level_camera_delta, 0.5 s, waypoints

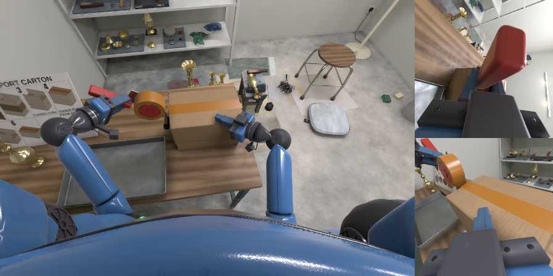R 43 581 393, -80 25 54, 56 0 83, 0. L -291 517 421, 39 44 81, 59 -79 15, 26. Base. Head 0 62. Camera 806, 0 88 47, 100 0 0

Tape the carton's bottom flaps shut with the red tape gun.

R500509501498500498500 L490477504499504514474
